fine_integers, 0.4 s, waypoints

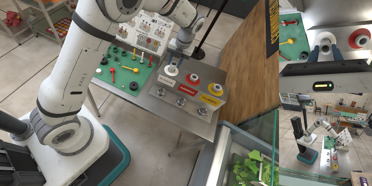R 631 -58 183, 0 -1 -100, 32 -95 0, 39. Base. Camera 124 -259 687, 41 32 -85, 72 -69 9
63094,-5802,18315,30944,5156,-57,3875,0,0,0

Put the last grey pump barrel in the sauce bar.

63073,-5754,15355,30928,5186,50,2885,-10,4,-3
